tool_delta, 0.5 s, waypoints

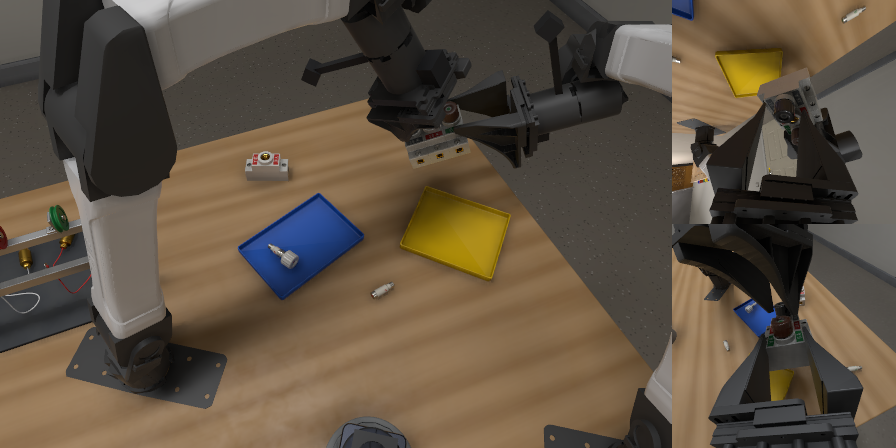R 164 427 469, -94 35 -3, -7 -10 99, 45. L 98 437 465, 52 85 0, 48 -29 83, 43. Camera 1400, 0 83 56, 100 0 0

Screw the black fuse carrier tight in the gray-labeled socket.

R500500500500500499490 L496502485500500501503
